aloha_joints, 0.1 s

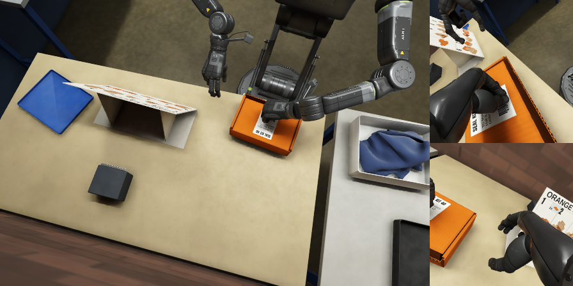R joints 107 60 -116 122 44 -51 86, 486 -210 966, 13 17 -98, 99 -2 13, 62, tips 14 8 124, 23 85 126, 6 85 125, -10 40 66, -21 39 59. L joints 71 23 -74 76 99 -68 -44, 485 9 894, -10 -1 -99, 1 100 -1, 0, tips 14 -57 119, 21 -45 123, 4 -45 121, -12 -49 121, -27 -53 109. Torso joints 304. Base. Camera 964 -21 1818, -29 -14 -95, -38 93 -2
[1.239, 0.404, -1.284, 1.328, 1.730, -1.193, -0.772, 0.00, 0.014, -0.057, 0.119, 0.021, -0.045, 0.123, 0.004, -0.045, 0.121, -0.012, -0.049, 0.121, -0.027, -0.053, 0.109, 1.861, 1.053, -2.031, 2.134, 0.772, -0.895, 1.497, 0.64, 0.014, 0.008, 0.124, 0.023, 0.085, 0.126, 0.006, 0.085, 0.125, -0.010, 0.040, 0.066, -0.021, 0.039, 0.059, 0.304, 0.000, 0.000, 0.000]

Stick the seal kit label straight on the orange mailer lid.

[1.247, 0.406, -1.281, 1.331, 1.736, -1.205, -0.765, 0.00, 0.020, -0.081, 0.102, 0.018, -0.029, 0.114, 0.005, -0.040, 0.119, -0.013, -0.051, 0.122, -0.027, -0.053, 0.109, 1.861, 1.053, -2.031, 2.134, 0.773, -0.895, 1.497, 0.65, 0.015, 0.008, 0.124, 0.023, 0.085, 0.126, 0.006, 0.085, 0.125, -0.010, 0.040, 0.066, -0.021, 0.039, 0.060, 0.304, 0.000, 0.000, 0.000]
